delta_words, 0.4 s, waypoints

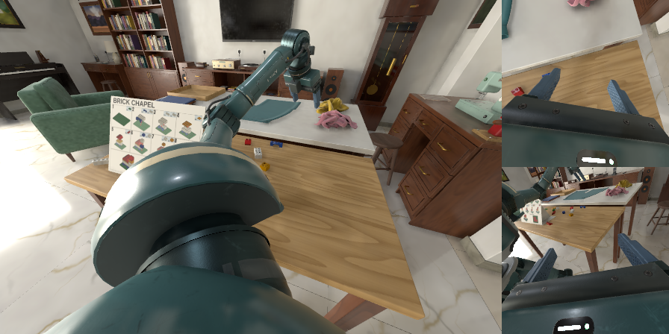R 416 221 -145, -26 19 95, 96 -3 27, 110. L 206 183 650, 40 84 37, 65 2 -76, 85. Base. Head 69 37. Camera 1199, 0 61 80, 100 0 0

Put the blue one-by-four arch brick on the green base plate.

R right 0 L left 66 down 117 away 91 tipnear 7 ccw 26 tipleft 4 B500500500
